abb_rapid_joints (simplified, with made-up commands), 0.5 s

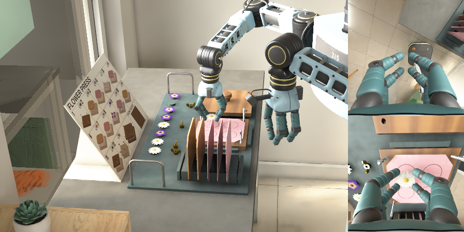R joints 85 84 -101 123 -99 78 66, 372 -337 73, 0 0 -100, -90 43 0, 23, tips 19 -19 131, 19 20 131, -19 21 132, -19 -21 131. L joints 114 66 -87 115 -70 108 -37, 392 260 316, 0 0 -100, 0 -100 0, 8, tips 19 12 131, 19 -12 131, -19 -12 131, -19 12 131. Torso joints 688. Base. Camera 931 1372 1028, -21 -86 -47, -96 27 -5
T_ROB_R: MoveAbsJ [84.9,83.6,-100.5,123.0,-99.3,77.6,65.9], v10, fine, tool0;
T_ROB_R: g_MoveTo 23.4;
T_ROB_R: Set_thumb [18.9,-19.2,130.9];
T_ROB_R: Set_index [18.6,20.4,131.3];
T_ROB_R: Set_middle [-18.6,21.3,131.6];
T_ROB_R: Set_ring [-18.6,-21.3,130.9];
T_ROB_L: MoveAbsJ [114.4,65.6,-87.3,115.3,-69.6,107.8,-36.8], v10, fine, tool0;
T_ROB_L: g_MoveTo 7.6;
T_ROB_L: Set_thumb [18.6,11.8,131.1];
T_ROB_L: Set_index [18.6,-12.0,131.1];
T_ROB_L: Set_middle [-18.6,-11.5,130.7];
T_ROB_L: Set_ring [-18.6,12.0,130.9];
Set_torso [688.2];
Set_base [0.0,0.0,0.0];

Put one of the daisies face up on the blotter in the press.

T_ROB_R: MoveAbsJ [83.1,82.9,-101.6,121.9,-100.7,75.0,65.9], v20, fine, tool0;
T_ROB_R: g_MoveTo 7.8;
T_ROB_R: Set_thumb [18.7,-16.6,130.4];
T_ROB_R: Set_index [18.6,17.3,130.2];
T_ROB_R: Set_middle [-18.6,15.8,130.1];
T_ROB_R: Set_ring [-18.6,-18.3,130.2];
T_ROB_L: Set_thumb [18.6,11.7,131.1];
T_ROB_L: Set_index [18.6,-12.4,131.2];
T_ROB_L: Set_middle [-18.6,-11.6,131.2];
T_ROB_L: Set_ring [-18.6,11.6,131.2];
